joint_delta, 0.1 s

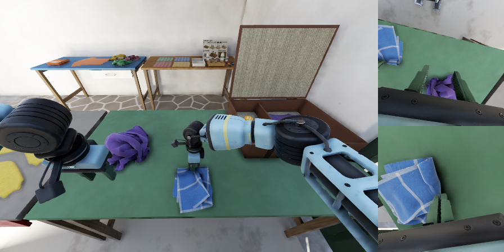R joints 105 8 -110 72 -80 72 -28, 489 -20 829, -17 1 -98, 98 1 -17, 3. L joints 146 61 -118 138 98 -79 73, 346 251 1031, 9 0 -100, -1 100 0, 50. Torso joints 454. Base. Head 0 41. Camera 169 0 1377, 75 0 -66, 0 -100 0

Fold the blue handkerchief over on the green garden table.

R485470508404504510438497 B500500500 E500500
